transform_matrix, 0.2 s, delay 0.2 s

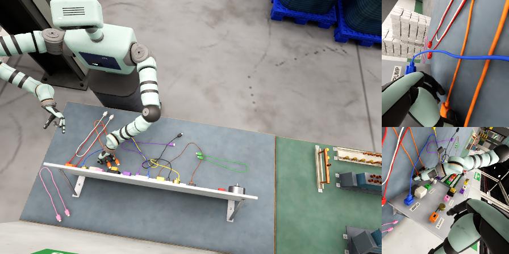R 493 -156 236, 94 -9 -34, 9 100 0, 60, tips 13 -10 103, 13 88 104, 5 37 62. L 585 75 1, 45 22 -87, -44 90 0, 20, tips 13 -17 90, 14 -62 92, 5 -36 62. Base. Camera 764 527 1290, -36 0 -93, -15 99 6
right matrix: -0.340 0.091 0.936 0.493 0.031 0.996 -0.085 -0.156 -0.940 0.000 -0.341 0.236; gripper: 0.060; thumb: 0.013 -0.010 0.103; index: 0.013 0.088 0.104; middle: 0.005 0.037 0.062
left matrix: -0.777 -0.443 0.447 0.585 -0.384 0.897 0.220 0.075 -0.499 -0.001 -0.867 0.001; gripper: 0.020; thumb: 0.013 -0.017 0.090; index: 0.014 -0.062 0.092; middle: 0.005 -0.036 0.062
base: 0.000 0.000 0.000

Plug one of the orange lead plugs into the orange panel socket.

right matrix: -0.340 0.091 0.936 0.493 0.030 0.996 -0.085 -0.155 -0.940 0.000 -0.341 0.236; thumb: 0.012 -0.010 0.103; middle: 0.006 0.037 0.062
left matrix: -0.777 -0.439 0.450 0.595 -0.381 0.898 0.218 0.083 -0.501 -0.002 -0.866 0.000; gripper: 0.019; thumb: 0.014 -0.018 0.090
